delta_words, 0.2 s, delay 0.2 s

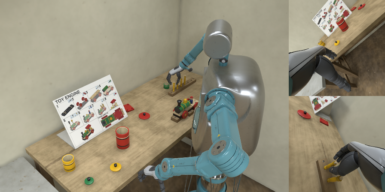R 207 998 1779, 0 100 0, -100 0 8, 28, tips 15 25 125, 21 68 126, 4 68 125. L 28 984 835, 0 100 0, 76 1 -65, 96, tips 15 12 123, 21 -106 124, 4 -106 125. Base. Camera 1092, 0 53 85, 100 1 0

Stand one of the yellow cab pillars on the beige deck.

R down 2 tipaway 0 close 13t501510499i501492500m500492501
